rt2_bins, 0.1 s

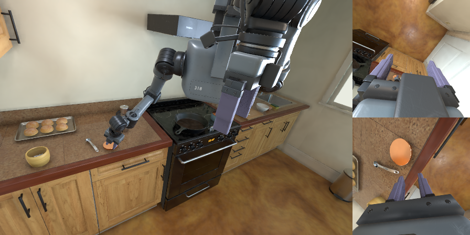R 154 -505 1022, -24 -35 -91, 12 92 -38, 36. L 558 1 1526, 0 -1 -100, 86 -51 1, 94. Base. Camera 871 -86 1669, -88 -8 -47, -16 98 13

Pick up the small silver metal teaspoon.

0 127 122 127 127 136 140 157 128 128 128 128 128 128 0 128 128 128
